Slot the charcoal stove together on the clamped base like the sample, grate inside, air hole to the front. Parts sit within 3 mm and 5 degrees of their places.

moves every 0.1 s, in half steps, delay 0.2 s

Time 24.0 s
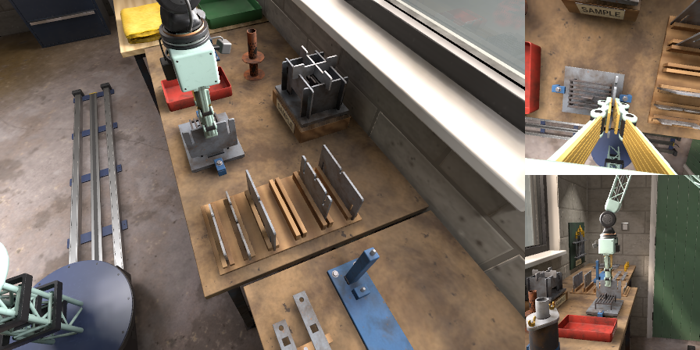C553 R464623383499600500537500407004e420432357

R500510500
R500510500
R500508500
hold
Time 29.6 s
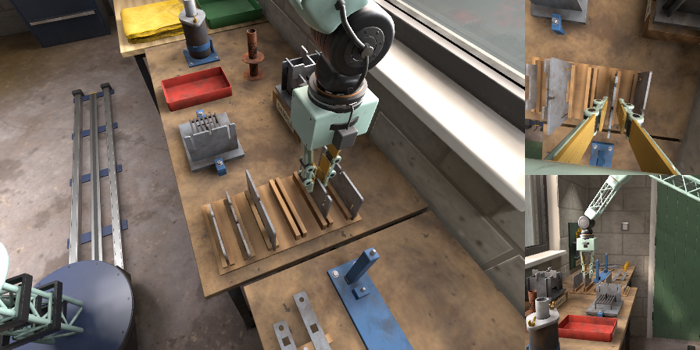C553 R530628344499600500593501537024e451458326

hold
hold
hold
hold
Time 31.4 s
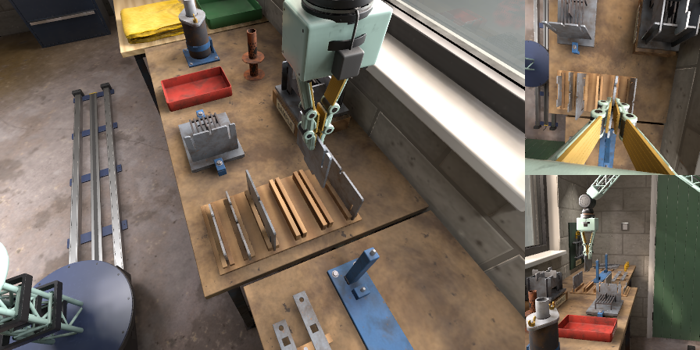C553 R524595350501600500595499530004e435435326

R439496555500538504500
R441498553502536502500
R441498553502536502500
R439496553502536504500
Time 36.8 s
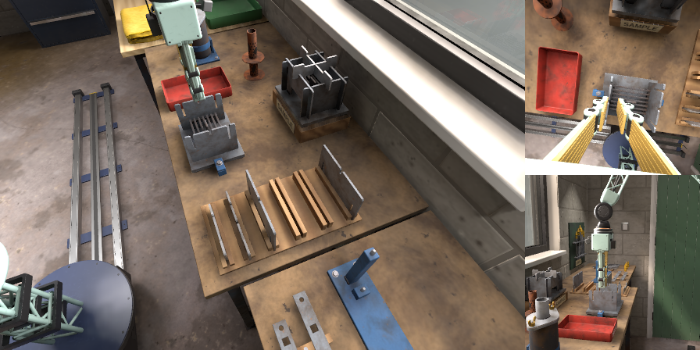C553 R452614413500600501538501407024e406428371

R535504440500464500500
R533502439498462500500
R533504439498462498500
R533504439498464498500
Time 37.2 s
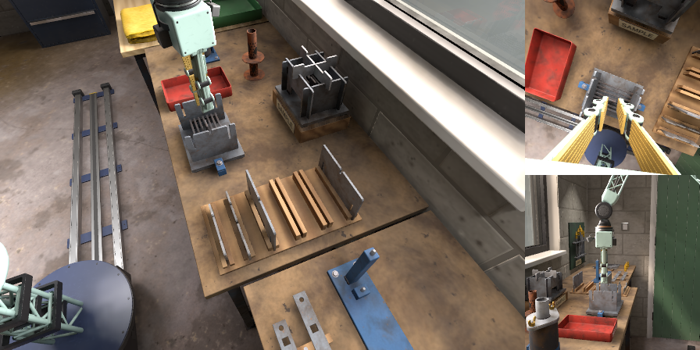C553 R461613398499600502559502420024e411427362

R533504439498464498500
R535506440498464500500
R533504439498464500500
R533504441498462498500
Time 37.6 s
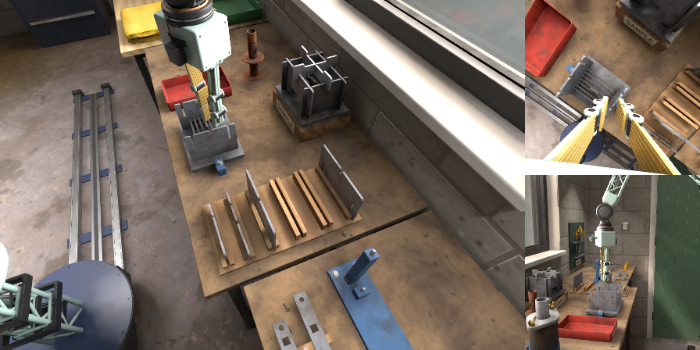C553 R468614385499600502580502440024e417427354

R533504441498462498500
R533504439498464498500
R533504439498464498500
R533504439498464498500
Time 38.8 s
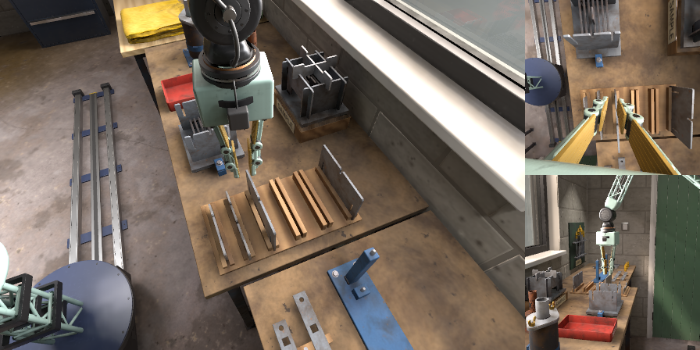C553 R490616345499600501598500521024e431431328

R522502457498490500500
R515502473
R509502484
R502500494498500498500
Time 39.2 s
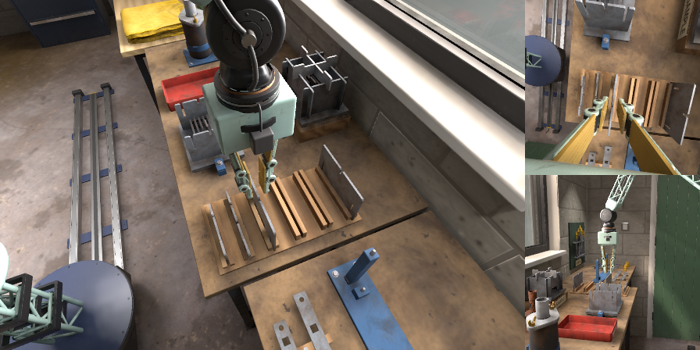C553 R496617333499600501593500537024e435433320

hold
hold
R500510502
R500520502
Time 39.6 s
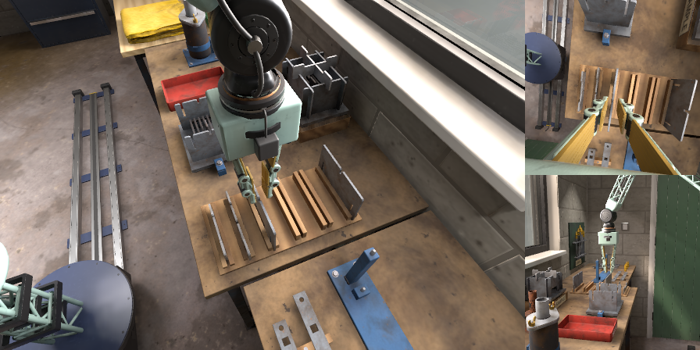C553 R497617331500600500593500537024e435433319

R500534500
R500544500
R500542500
R502532502
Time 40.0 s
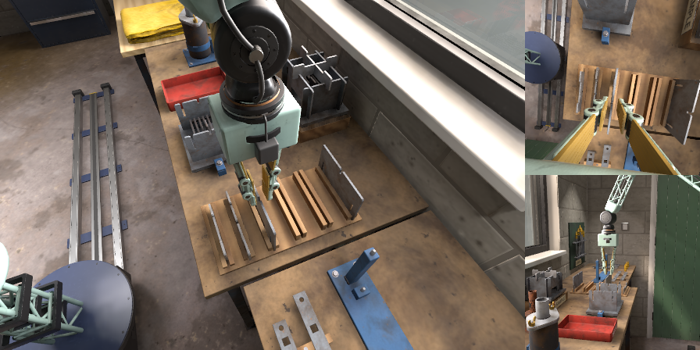C553 R497620332500600500593500537024e437436319

R498522500
R500518500
hold
R500500500
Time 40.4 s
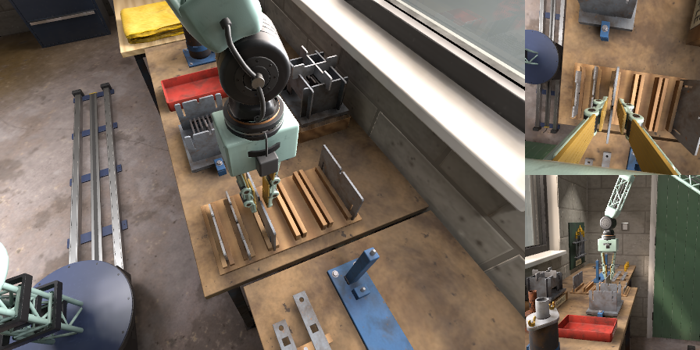C553 R497628332500600500593500537024e441441320

R500500500500500498476
hold
hold
hold
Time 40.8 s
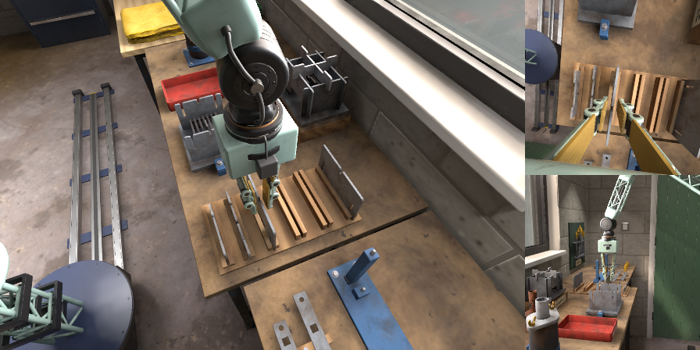C553 R497630332500600500593500537024e442442320

hold
hold
R500498500
R500488500
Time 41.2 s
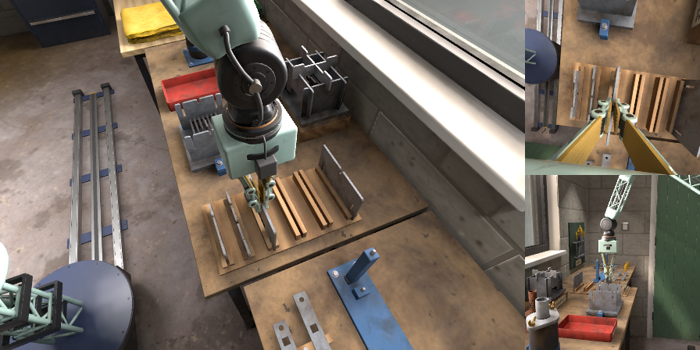C553 R497630332501600500593499537004e442442320

R500472500
R500444500
R500420500
R496408504
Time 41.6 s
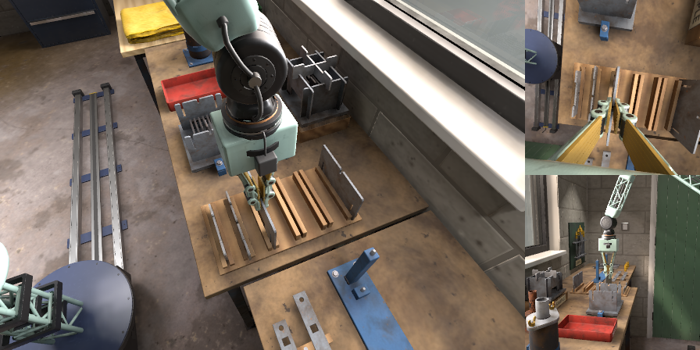C553 R497628332501600500593499537004e440440320

R489408512
R481418525
R472430537
R460446552
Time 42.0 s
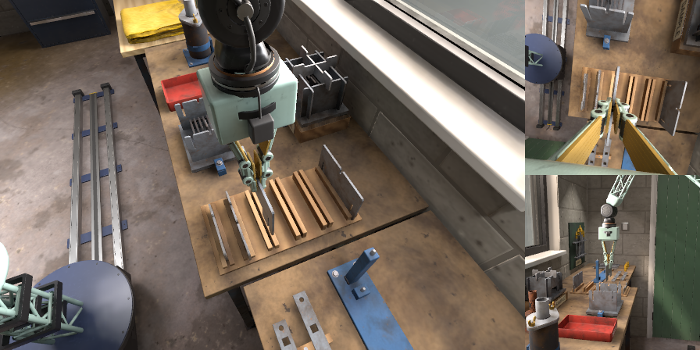C553 R496610333501600500593499537004e430428319

R447460566
R436476577500500502500
R432488583
R432494585
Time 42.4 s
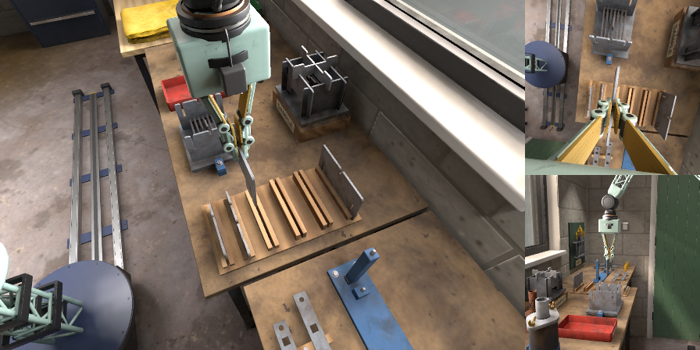C553 R488598344501600500593499537004e419418325

R430496585
R430496585
R430498585
R432498585
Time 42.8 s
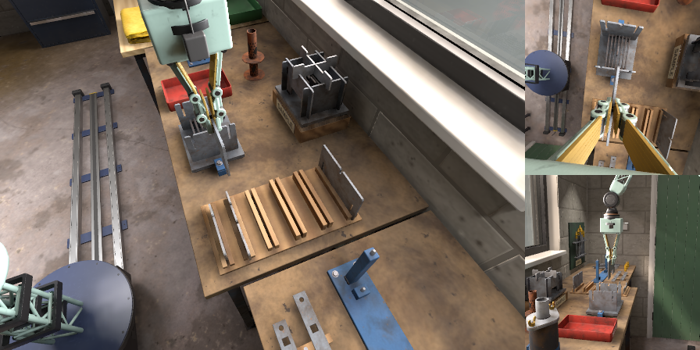C553 R471597364501600499593499537004e411414337

R430498585
R434498581
R441498573
R453500556
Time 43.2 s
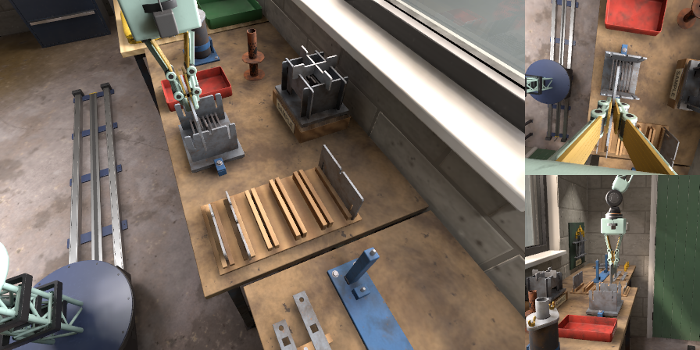C553 R457597380501600499593499537004e402413349

R466504540
R481506523
R493506512
hold
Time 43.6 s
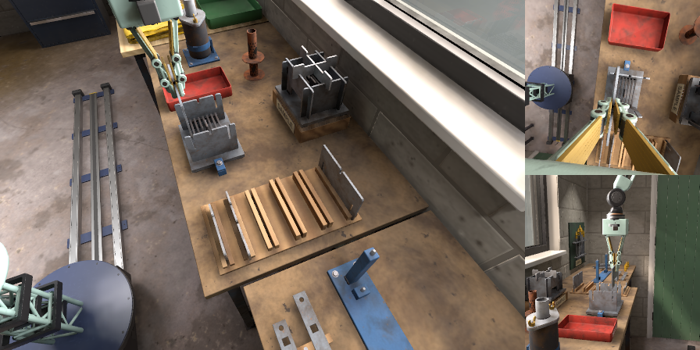C553 R446598394501600499593499537004e396412357

hold
hold
hold
R498506500
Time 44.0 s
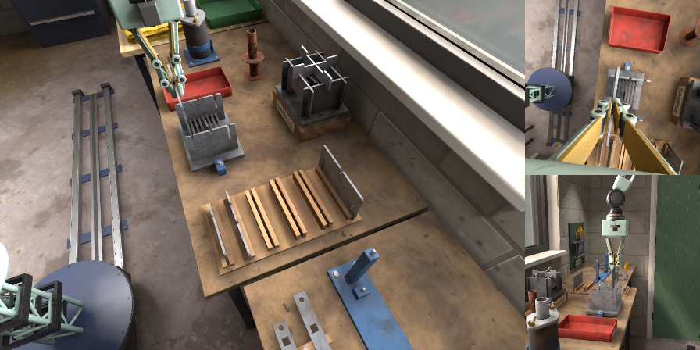C553 R446599395500600500593500537004e397413358

R498516498
R500528498
R500532498
R500540500
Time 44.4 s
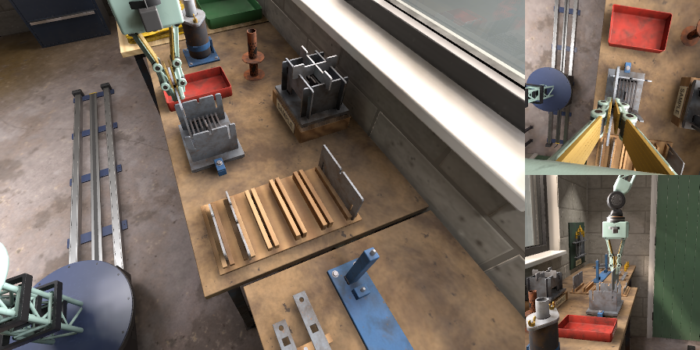C553 R445602395500600500593500537004e398414359

R498544500
R500538500
R500526500
R500518500502500498500
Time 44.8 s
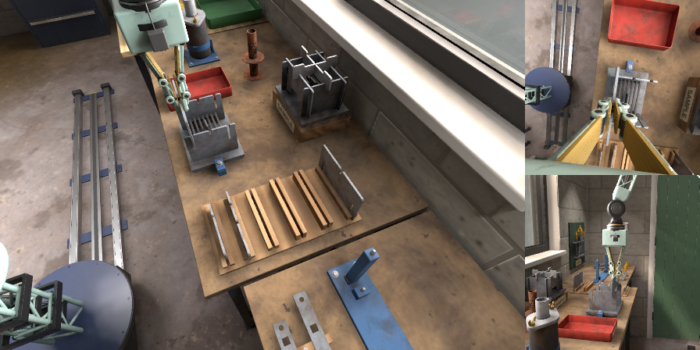C553 R445611395500600500593500537004e403420363

R500518500
R498528500
R500542500
R500542500
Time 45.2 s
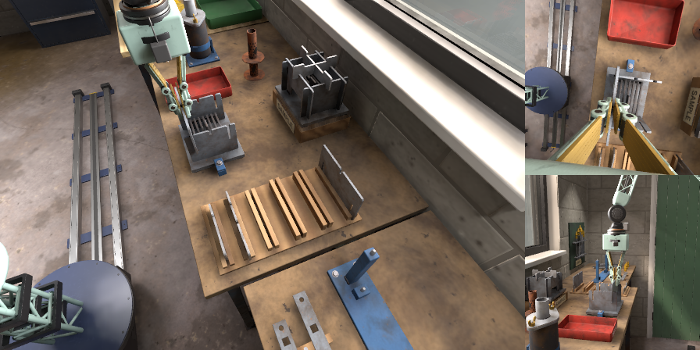C553 R446617395501600501593498537004e406424365

R500534500
R498520500
R500510498
hold
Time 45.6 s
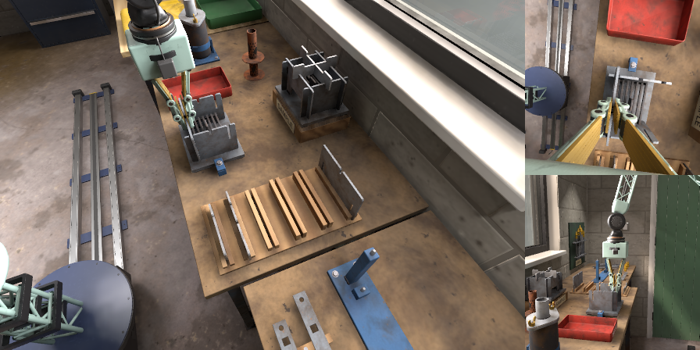C553 R446626395501600501593499537004e411431368

R500498500
hold
hold
R500500500500500500518
R500498500
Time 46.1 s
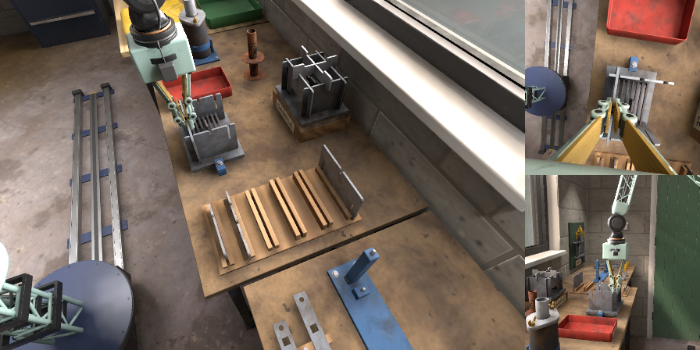C553 R446627395501600501593499537004e412432369

R500488500
R500474500
R500456498
R504444498
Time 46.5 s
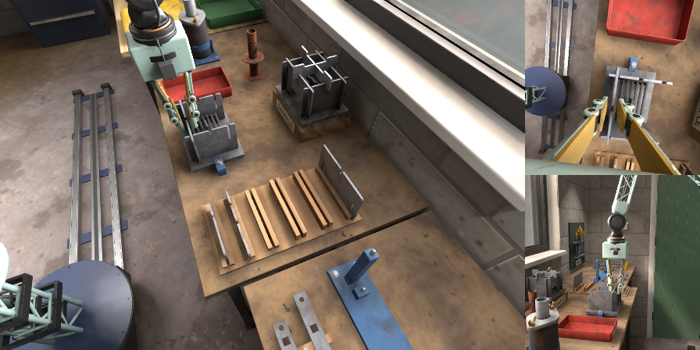C553 R446625395501600501593499537024e411431369

R516448493
R535462486
R559480473
R582492466
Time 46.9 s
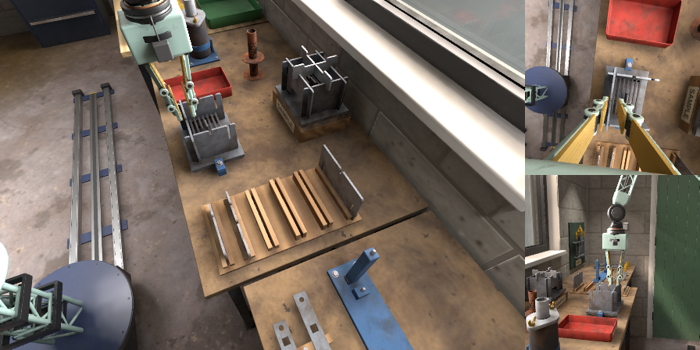C553 R448614393501600501593498537024e406424364

R594502460
R596506458
R594504456
R596506458498500498500
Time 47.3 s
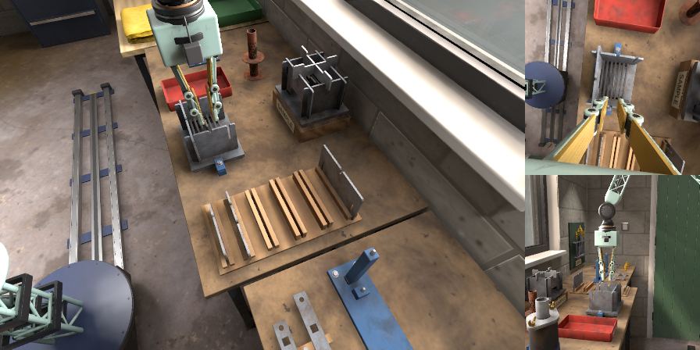C553 R466613386500600501593500537024e413425356

R596508458
R596506458
R596506456
R598506459
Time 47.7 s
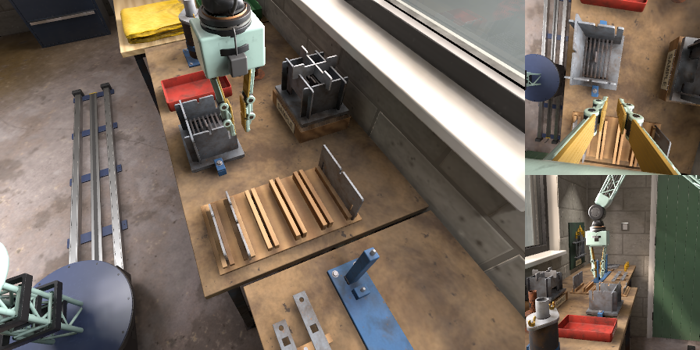C553 R487614377499600500593501537024e424432348

R596508458
R596506458
R596506458
R598506459
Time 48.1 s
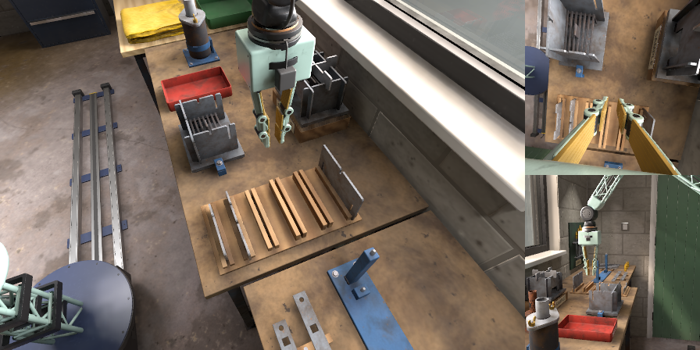C553 R508615367498600500593501537024e435441341

R596506458498502496500
R596508460
R588508462
R576506467
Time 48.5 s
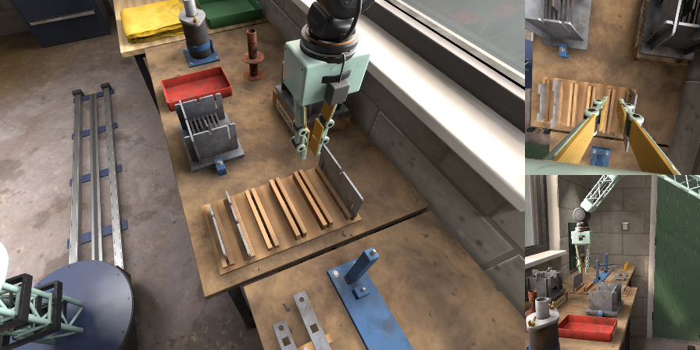C553 R529616358498600500593502536024e444451334

R557504475500500496500
R541504484
R524504491
R514500497
